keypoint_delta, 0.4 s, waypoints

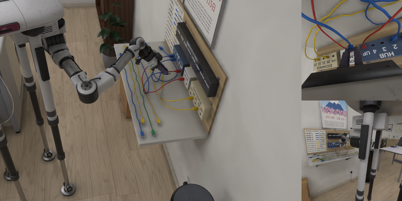R 164 1049 1336, 71 70 0, 1 0 100, 14. Base. Camera 1988, 6 69 72, 100 -8 0

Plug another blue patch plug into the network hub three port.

R517514566501500554492499525 B500500500
